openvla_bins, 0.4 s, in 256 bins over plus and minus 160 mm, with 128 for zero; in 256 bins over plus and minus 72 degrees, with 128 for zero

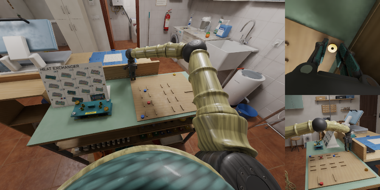R -98 -176 953, 0 71 71, -29 -68 68, 35. Base. Head -19 46. Camera 596, 0 -70 -72

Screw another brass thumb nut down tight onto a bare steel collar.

128 131 132 128 128 128 80 128 128 128 128 128
